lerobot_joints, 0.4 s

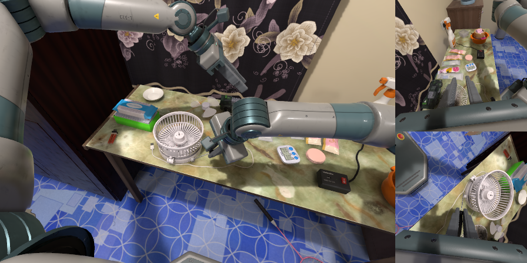R joints 81 17 -91 123 -117 77 -22, 485 88 110, 23 33 -92, 71 58 39, 11. L joints 109 40 -109 104 -61 38 -23, 647 40 279, 19 -68 -71, -96 -26 0, 28. Torso joints 611. Base. Head 17 48. Camera 131 25 614, 63 20 -75, 30 -95 0
{"right_j1.pos": 81.4, "right_j2.pos": 16.5, "right_j3.pos": -90.8, "right_j4.pos": 123.0, "right_j5.pos": -117.4, "right_j6.pos": 77.2, "right_j7.pos": -22.4, "right_grip.pos": 9, "left_j1.pos": 109.3, "left_j2.pos": 39.8, "left_j3.pos": -108.7, "left_j4.pos": 104.0, "left_j5.pos": -60.9, "left_j6.pos": 37.7, "left_j7.pos": -23.1, "left_grip.pos": 22, "t1.pos": 611.3, "forward.pos": 0.0, "left.pos": 0.0, "turn_left.pos": 0.0, "pan.pos": 17.4, "tilt.pos": 48.1}

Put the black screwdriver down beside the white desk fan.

{"right_j1.pos": 72.4, "right_j2.pos": 15.8, "right_j3.pos": -85.8, "right_j4.pos": 117.4, "right_j5.pos": -112.7, "right_j6.pos": 74.5, "right_j7.pos": 1.0, "right_grip.pos": 5, "left_j1.pos": 109.4, "left_j2.pos": 39.8, "left_j3.pos": -108.6, "left_j4.pos": 103.9, "left_j5.pos": -60.8, "left_j6.pos": 37.9, "left_j7.pos": -23.3, "left_grip.pos": 22, "t1.pos": 611.4, "forward.pos": 0.1, "left.pos": 0.0, "turn_left.pos": 0.0, "pan.pos": 17.3, "tilt.pos": 48.1}
